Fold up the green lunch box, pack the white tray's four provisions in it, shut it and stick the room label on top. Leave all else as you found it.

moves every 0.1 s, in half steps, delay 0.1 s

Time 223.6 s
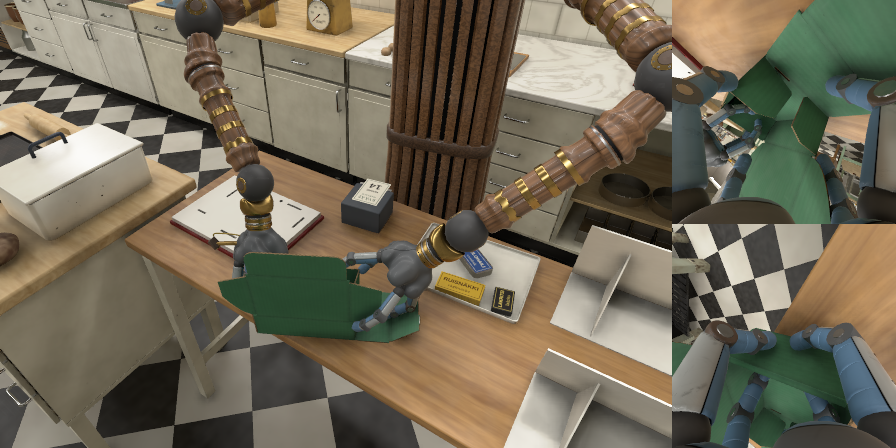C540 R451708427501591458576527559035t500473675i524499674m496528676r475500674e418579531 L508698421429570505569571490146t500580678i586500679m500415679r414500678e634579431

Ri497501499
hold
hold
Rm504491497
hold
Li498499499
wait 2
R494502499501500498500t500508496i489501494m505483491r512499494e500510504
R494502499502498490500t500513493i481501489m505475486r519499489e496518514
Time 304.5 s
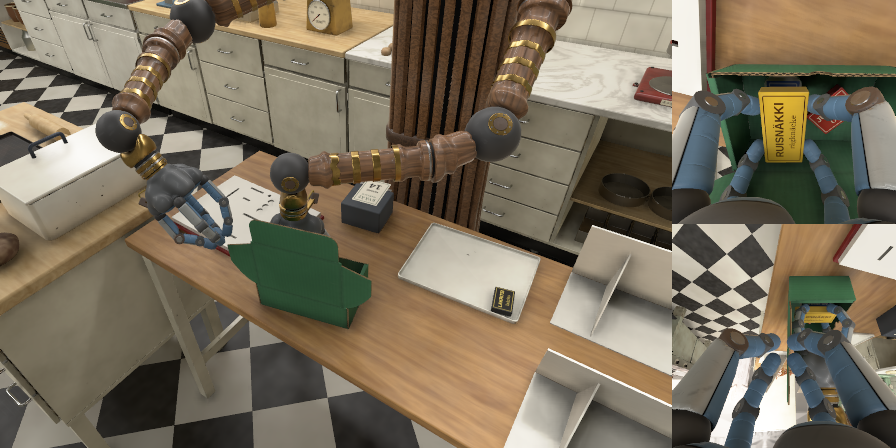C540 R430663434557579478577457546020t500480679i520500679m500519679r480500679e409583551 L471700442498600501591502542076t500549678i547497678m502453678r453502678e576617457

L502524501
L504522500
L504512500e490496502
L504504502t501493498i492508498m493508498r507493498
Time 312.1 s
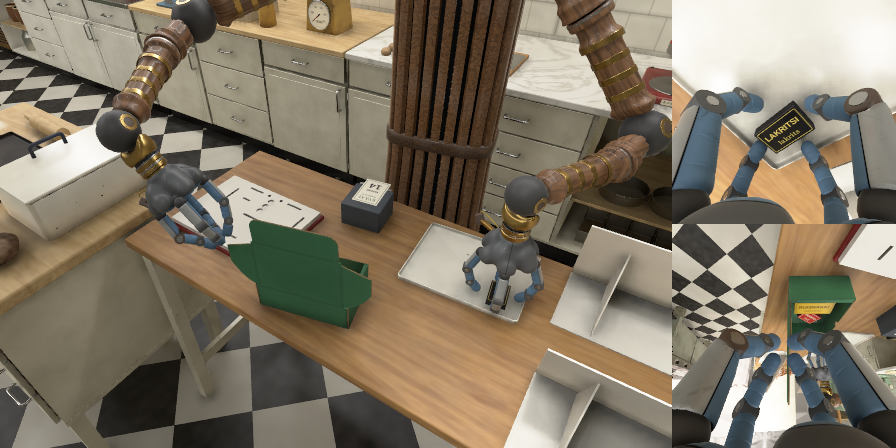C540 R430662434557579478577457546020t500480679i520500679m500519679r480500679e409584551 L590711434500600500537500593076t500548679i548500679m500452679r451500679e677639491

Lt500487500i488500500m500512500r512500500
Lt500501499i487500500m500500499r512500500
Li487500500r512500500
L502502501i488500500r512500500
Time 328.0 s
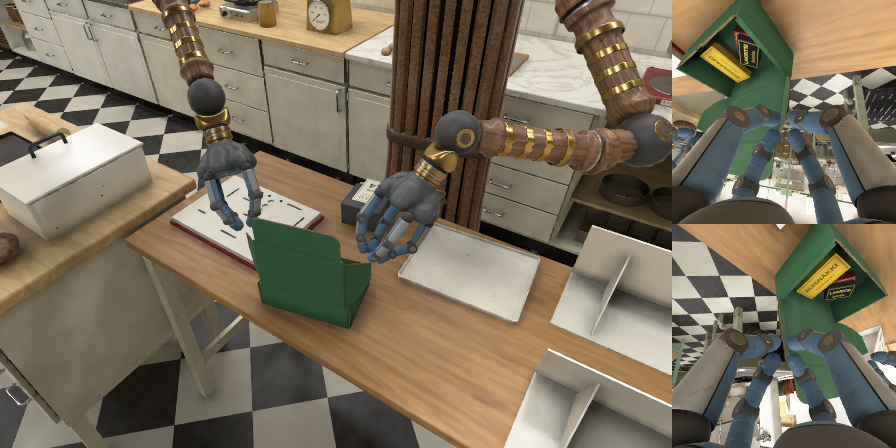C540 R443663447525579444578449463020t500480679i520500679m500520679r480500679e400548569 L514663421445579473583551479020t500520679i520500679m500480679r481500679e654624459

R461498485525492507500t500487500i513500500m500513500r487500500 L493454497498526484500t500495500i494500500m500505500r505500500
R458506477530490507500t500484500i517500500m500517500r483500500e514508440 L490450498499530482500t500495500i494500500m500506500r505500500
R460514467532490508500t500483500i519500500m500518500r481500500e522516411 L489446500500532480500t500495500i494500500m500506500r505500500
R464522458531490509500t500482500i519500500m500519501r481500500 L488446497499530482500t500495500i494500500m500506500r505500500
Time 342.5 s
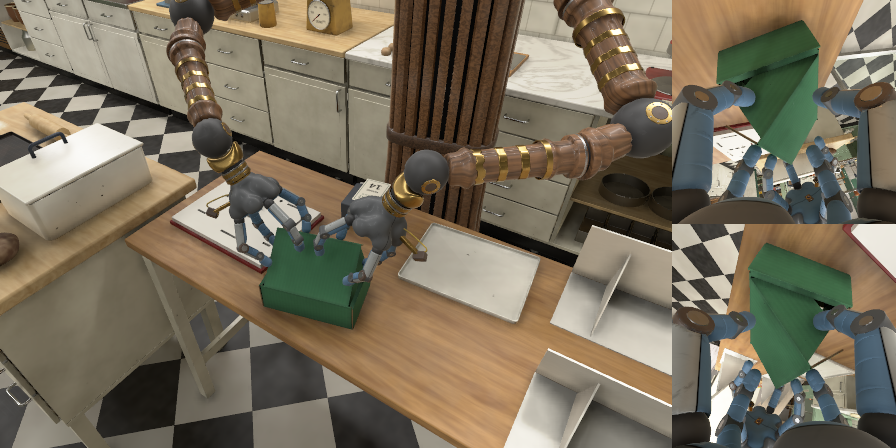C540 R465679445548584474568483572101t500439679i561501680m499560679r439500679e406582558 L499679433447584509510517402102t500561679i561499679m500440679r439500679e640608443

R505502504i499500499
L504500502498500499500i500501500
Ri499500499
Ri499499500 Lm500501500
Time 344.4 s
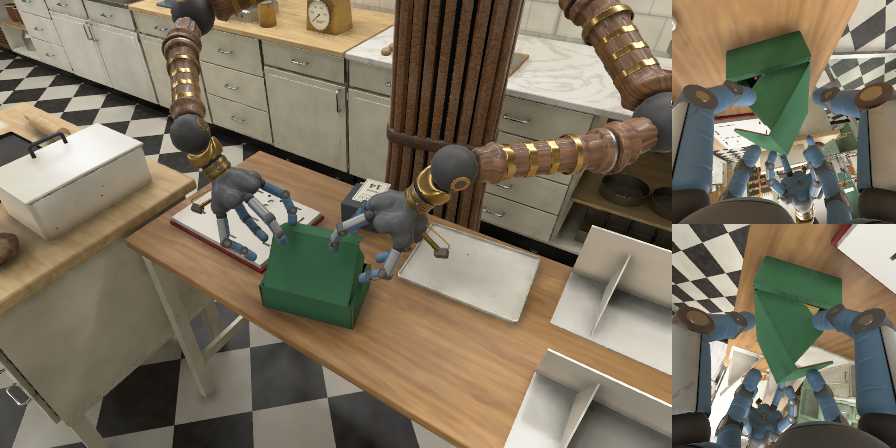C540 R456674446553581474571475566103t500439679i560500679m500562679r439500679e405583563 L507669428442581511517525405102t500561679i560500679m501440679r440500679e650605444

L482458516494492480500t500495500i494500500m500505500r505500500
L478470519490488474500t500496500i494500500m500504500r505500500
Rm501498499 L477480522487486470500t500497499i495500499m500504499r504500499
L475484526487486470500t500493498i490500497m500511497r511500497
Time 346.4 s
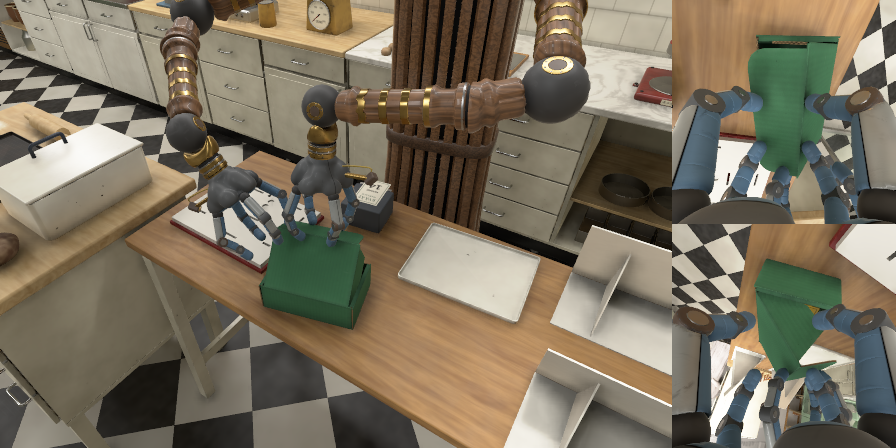C540 R455673446553581474571475566100t500439679i561500679m501559679r439500679e405583563 L486671448495599484545488411080t500550679i550500679m500451679r450501679e590585436

R468490518497492492500e501514512 L504500502497500501500r501498500
R450490524e501516518 L504508502489500504500
R439494528499498497500e499510517 L503516503480500506500
R427496531e498506514 L505526504474500510500
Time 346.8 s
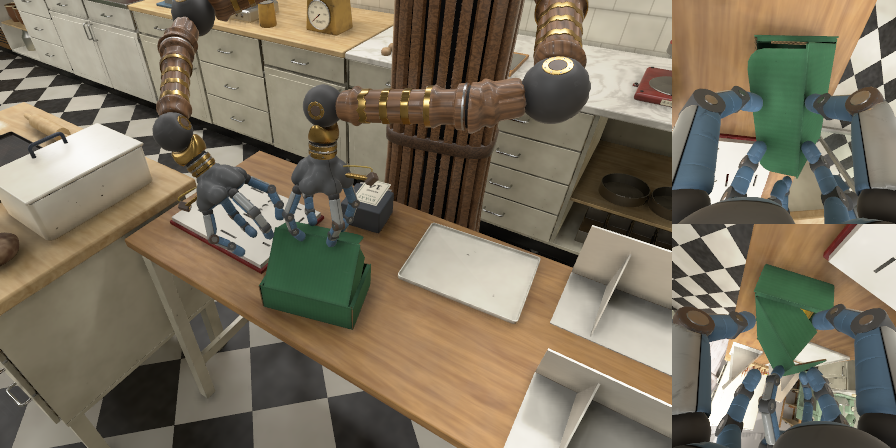C540 R448672449557578475568473568102t500439679i561500679m500561679r439500679e405585567 L486672448493598480545485412080t500550679i550500679m500450679r450500679e590585436

R422496531e499504513 L504534502474500510500m499500500
R436498526e499504506 L502538496480498506500
R458498516 L501538494488500503500
R479498508 L500534489497500501500
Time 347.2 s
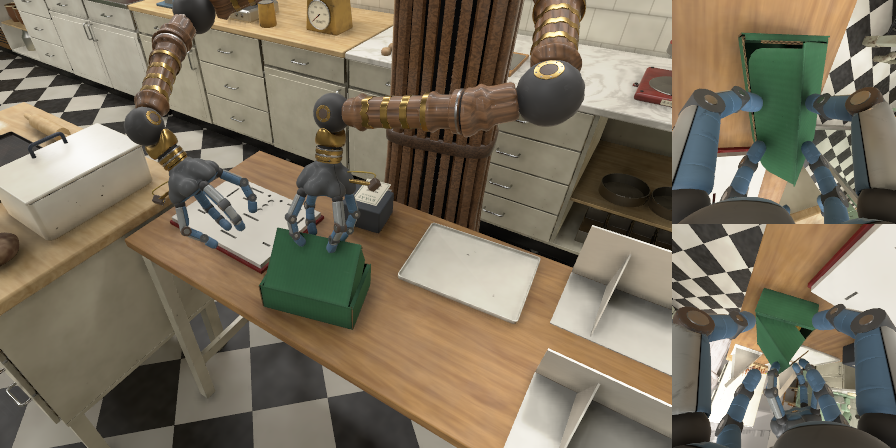C540 R431671455557578474567473569102t500439679i561500679m500561679r439500679e404585572 L485678448488592463546473416080t500550679i550500679m501450679r450499679e589587437

R497498503 L501528487
L501516492502500501500m498500500r501500500
hold
L503500499
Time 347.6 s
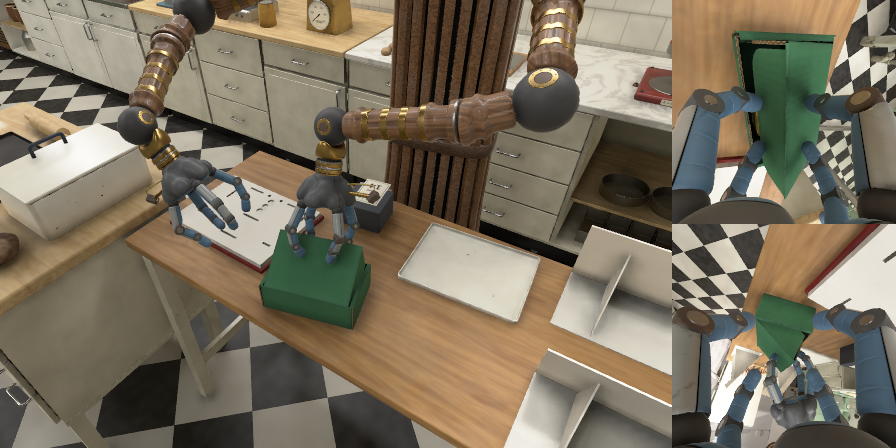C540 R429672456557578475567473569102t500439679i561500679m500561679r439500679e404585573 L485684446487592463546472416080t500550679i550500679m501450679r450500679e589591438

hold
R505498504t500503500i497500500m500498500r503500500 L502502501501500498500
R518500515498502504500t500509500i492500500m500492500r508500500 L502510501511500496500m498501500
R534502531497504507500t500513500i488500500m500488500r512500500e494494537 L503518503520500494500
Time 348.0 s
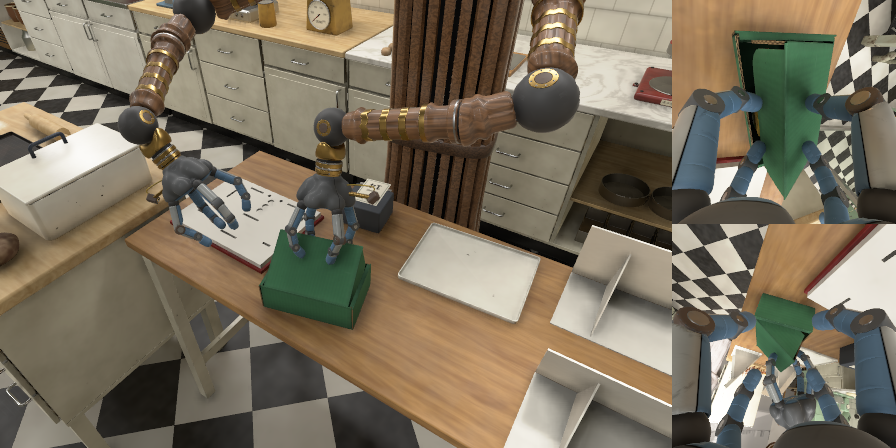C540 R429672457557578474568473569100t500441679i559500679m500560679r440500679e404585573 L485685446488593464546473415081t500550679i550500679m500450679r450501679e589591438

R553504548495508511500t500513500i488500500m500488500r512500500e491486559 L506522507528500491500i499501500
R566506563492510512500t500513500i488500500m500488500r512500500e491480575 L507522510534500487500
R573506568492510512500t500513500i488500500m500488500r512500500e493478574 L505522504537500486500m498502499r502497499
R574506569492510512500t500513500i488500500m500488500r512500500e496476566 L503524503536500488500m499502499
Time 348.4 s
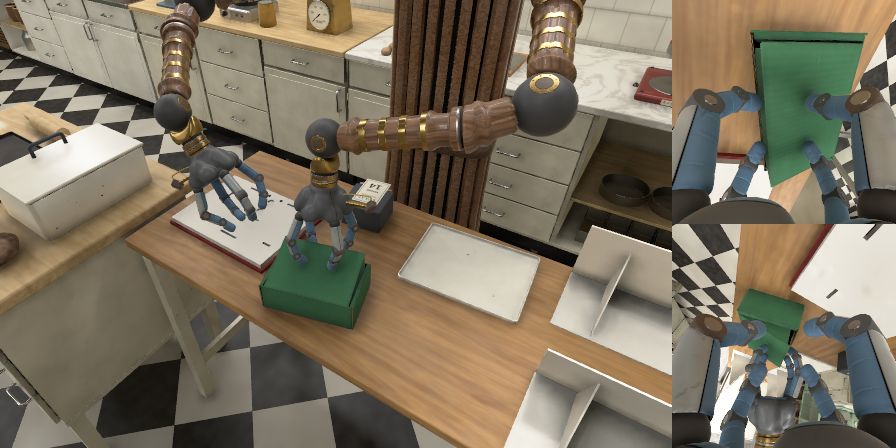C540 R440673468548581468574482565069t500457679i545500679m500546679r454500679e402581587 L485689447495599485545489411081t500550679i550500679m499449679r449501679e589593439

R573506566492512512500t500512500i488500500m500488500r512500500e497472560 L502520501531500490500
R573508566492512512500t500506500i489500500m500489500r511500500e499476550 L502514501524500491500
R573508568492510512500t500504500i494500500m500495500r506500500e504490546 L502506501515500496500m501500501r500500501
R573506568492508512500i495500500m500495500r505500500e512520556 Lr499501501
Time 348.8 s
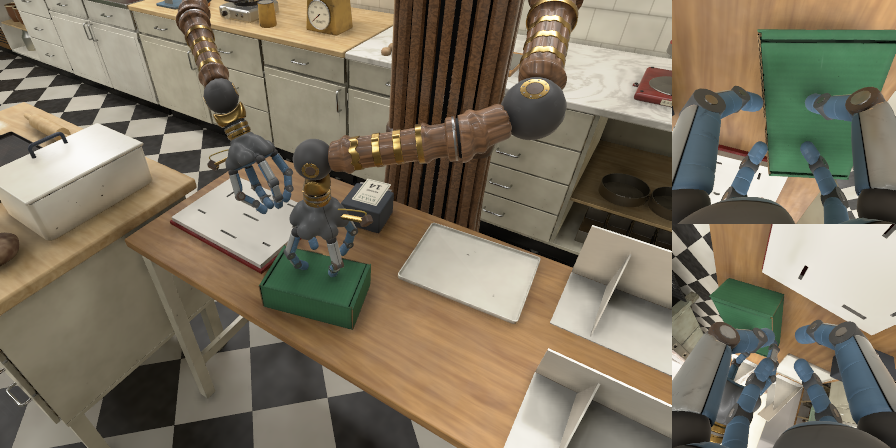C540 R456676482537583459581494559043t500470679i532500679m500532679r468500679e401575601 L486693448502600506545504411080t500550679i550500679m499451678r451499678e586596441

R572506565492510512500t500504498i496500498m500496498r504500498e524554568
R569506562492510512500t500500499i498500500m500498500r502500500e535572573 Lm501500500
R553506548493508510500m500499500e535564559
R536504532497506507500t500498501e526546536 Lr500501500
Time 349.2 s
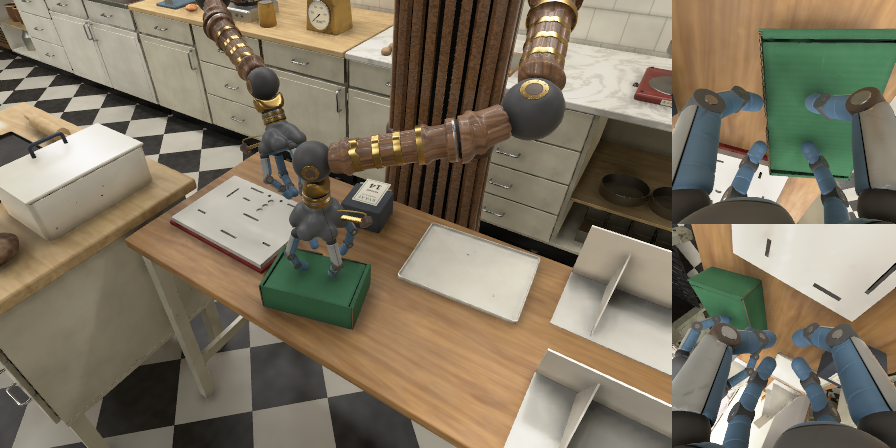C540 R470677496526583451585504553037t500472678i528500679m500529678r472500679e406585617 L486693448502600507544505411080t500550679i550500679m500450679r450500679e586597442

R521502516e512522512
hold
R503500499
Lr499500500
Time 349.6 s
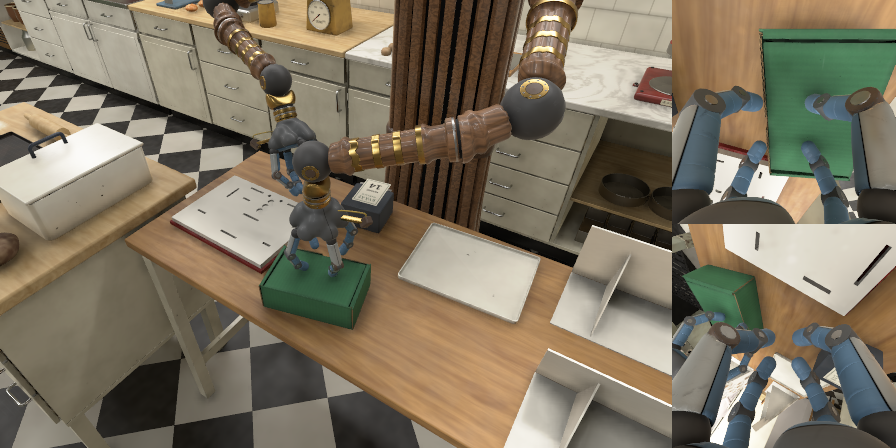C540 R473678499523583450586507551038t500471679i528500679m500529679r471500679e410591623 L486693448502600507545505411079t500549679i550500679m500451679r451500679e586597442

L504498502
L504484502500500500500
L504466500t500498500i498500500m500503500r502500500
L518460489500500504500t500492500i492500500m500508500r508500500
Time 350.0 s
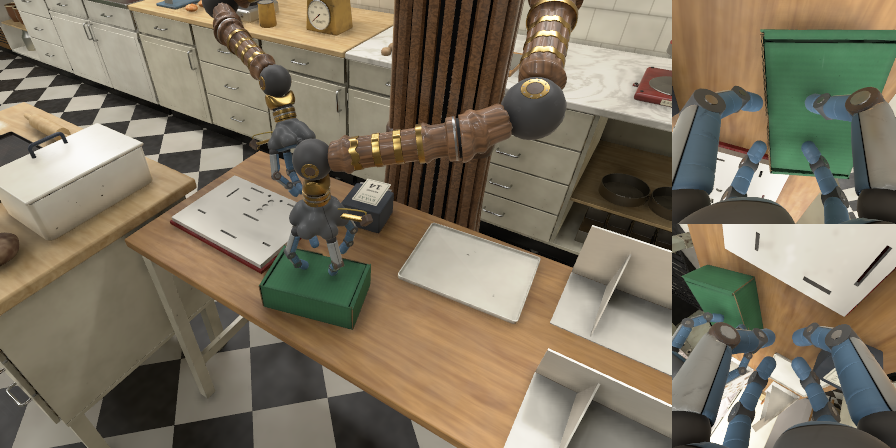C540 R473678499523583450586507551038t500471679i528500679m500529679r471500679e410591623 L486691448502600507545505411079t500550679i550500679m500451679r450500679e586596442

L537464475500500509500t500488500i488500500m500513500r512500500e554486478
L557472462501500513500t500488500i488500500m500513500r512500500e580492474
L567480453502500516500t500488500i487500500m500513500r512500500e595502479
L571488451502498516500t500489500i488500500m500511500r512500500e601508486
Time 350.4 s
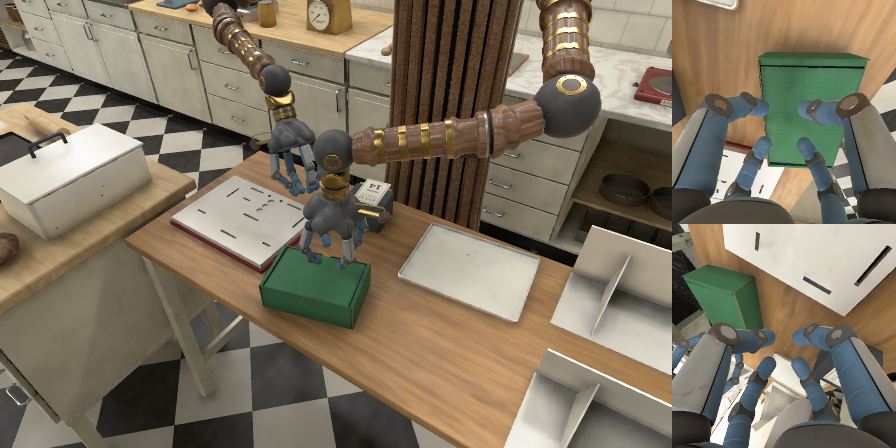C540 R473678499523583450586507551038t500471679i528500679m500529679r471500679e410591623 L494684442495600506544508411054t500537679i538500679m500463679r462500679e598593437

L571488451502498516500t500495500i494500500m500506500r505500500e600508492
L567488453502500516500t500496500i495500500m500505500r505500500e595508499
L562488455502500516500t500496498i494500497m500507497r506500497
L551490466501500512500t500489495i483500492m500517492r516500493
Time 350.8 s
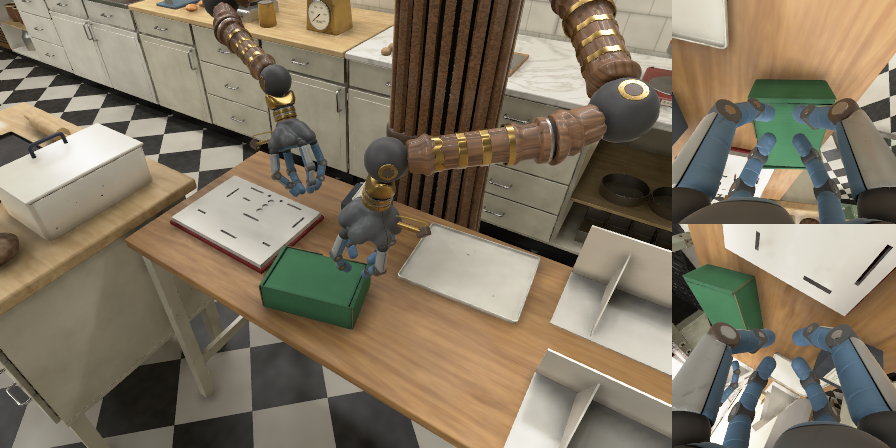C540 R473677499523583450586507551038t500471679i528500679m500529679r471500679e410591623 L509682431482598507543514411037t500528679i529500679m500472679r470500679e621595435

L535492476501500507500t500499500i498500499m500502499r501500500
L518496489t500497499i494500498m500505498r505500498
Lt500505503i508500504m500491504r493500504
hold
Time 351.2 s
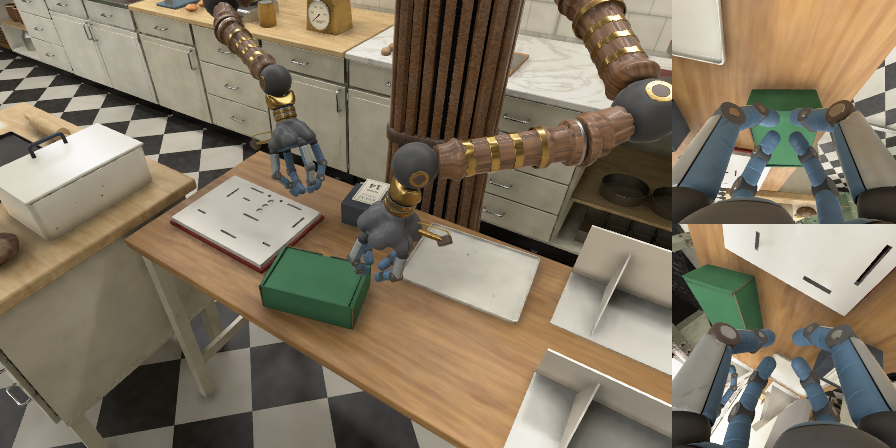C540 R473678499523583450586507551038t500471679i528500679m500529679r471500679e410591623 L515680426477597508543517411025t500524677i521500676m500479676r477500676e633596436

Lt500504502
Lr498500501
R504498500 L504498500
R503498497 L507498499499498502500 B499500498
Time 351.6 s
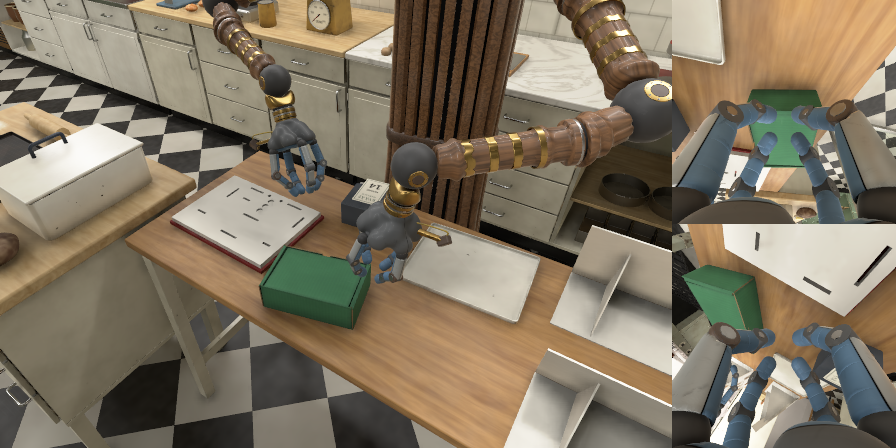C540 R473678499523583450586507551038t500471679i528500679m500529679r471500679e410591623 L514681426478597508543517411034t500527679i527500678m500473678r473500679e633596436

R504498495500498500500 L508498497 B499500497
R504498495 L508498497 B499501496
R504498491 L510498493500498500500 B498501496
R505498489500498500500 L512500492 B498501495
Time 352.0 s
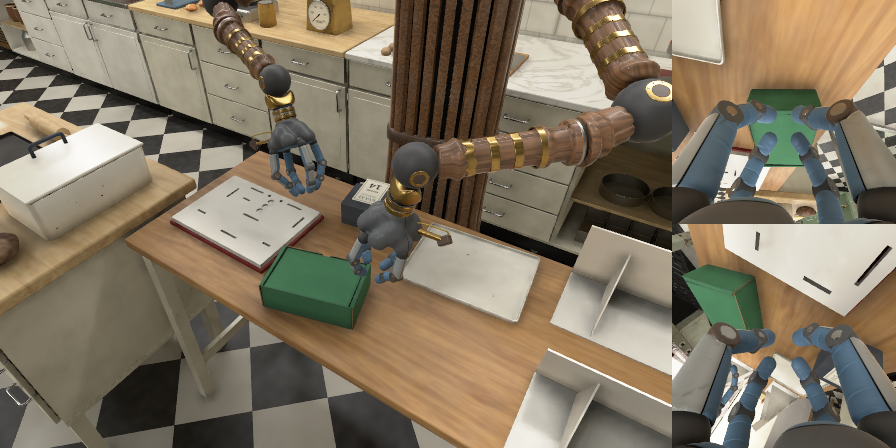C540 R473678499524583450586506551038t500471679i528500679m500529679r471500679e410591623 L514680426477597507543517411035t500527679i527500678m500473678r473500679e633596436

R508498488499496502500 L514500493500498500500 B498501494
R508500486499496502500 L515498491500496500500 B497502492
R507500484500496500500 L516498490500496500500 B496502491
R507498484 L518498489500496500500 B496502490
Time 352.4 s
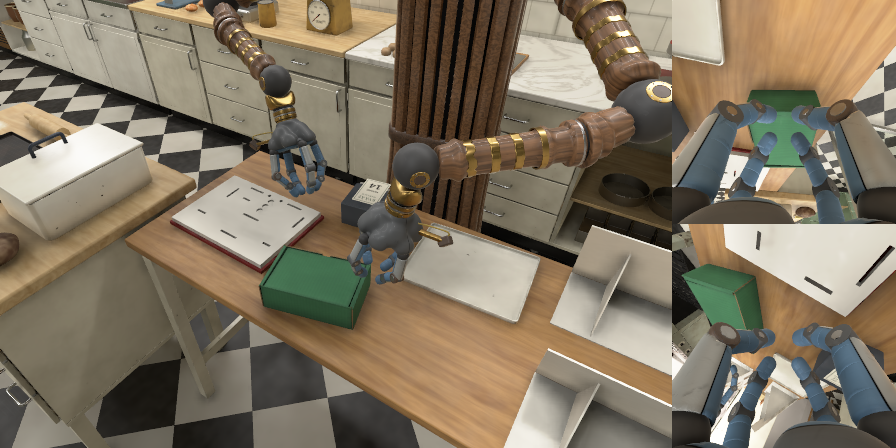C540 R473678498523583450585507552038t500471679i528500679m500529679r471500679e411591623 L515681426477597507543517411035t500527679i527500678m500473678r473500679e633596436

R508498482500496500500 L519498487500496500500e510494498 B496502490
R508498477500496500500 L520498485500496500500 B495502489
R509498475500496500500 L522498481500494500500 B495502488
R511498476500494500500 L523498482500494500500 B495502487
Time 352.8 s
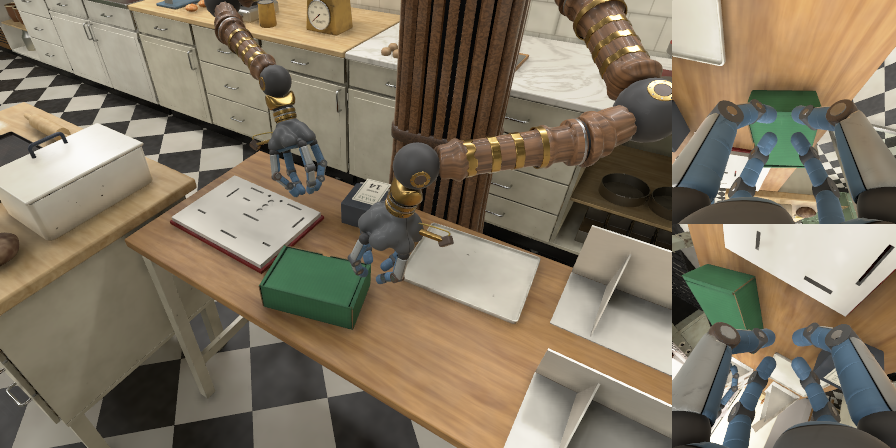C540 R473678498523584450586506551038t500471679i528500679m500529679r471500679e412591623 L515681426477597508543517411035t500527679i527500678m500473678r473500679e633596436

R510498474499494502500 L526498481500494500500 B495502486
R509498469499494502500 L526498481500494500500 B494503485
R511498470500494500500 L526498481500494500500 B494503484
R512498468500494500500 L530500478500494500500 B493503483
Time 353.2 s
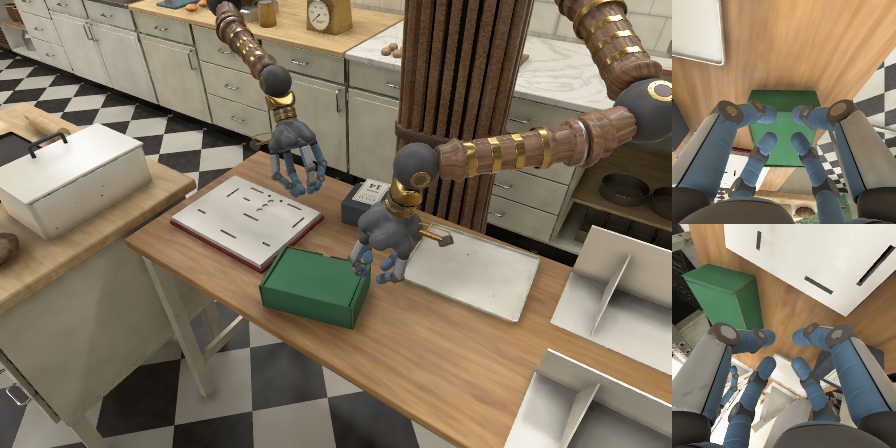C540 R473678498523584450585507552038t500471679i528500679m500529679r471500679e413591623 L515680426477597508543517411035t500527679i527500678m500473678r473500679e634596436

R511498466498492499500 L530500476499492502500 B493503483
R511498466498492499500e493502453 L530498476499492502500e522494501 B493504482
R512498464500492500500 L533498475500492500500 B493504481
R513498462500492500500 L534498474498492499500 B492503481
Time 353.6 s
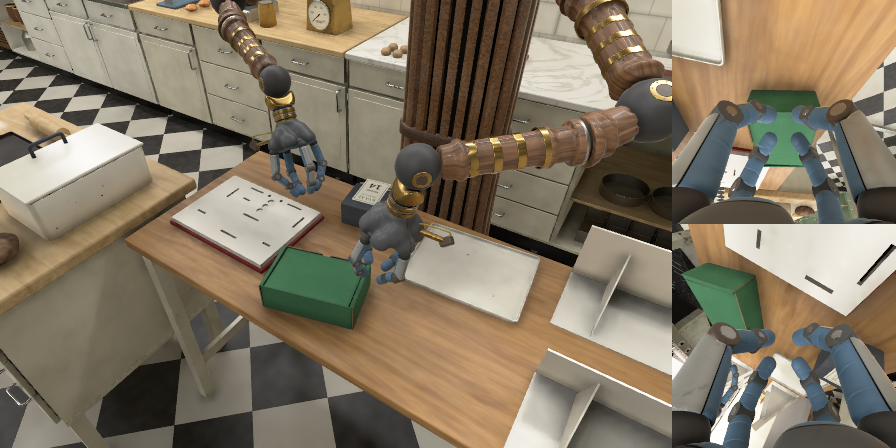C540 R473678498524583450585506552038t500471679i528500679m500529679r471500679e416590625 L515680426477597508543517412035t500527679i527500678m500473678r473500679e634596435

R514498460499492502500 L535498472498492499500 B492503480
R513498462499492502500 L534498474500492500500 B492504479
R514498460500492500500 L536498474500492500500 B491504479
R513498457500492500500 L536498473500492500500 B491504479
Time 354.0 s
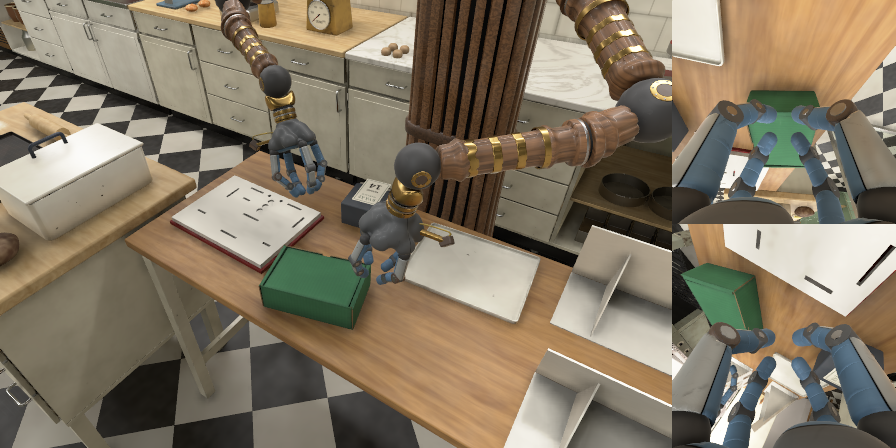C540 R473678498524584451585507552038t500471679i528500679m500529679r471500679e419589626 L515681425477597507544517412035t500527679i527500678m500473678r473500679e634595435

R515498456500492500500 L537498471500490500500 B491504478
R515498456499490502500 L537498471500490500500e523496502 B491505477
R513498456497490501500 L538500469500492500500e524492500 B491505477
R513498456498490499500 L540498470500492500500 B491504477
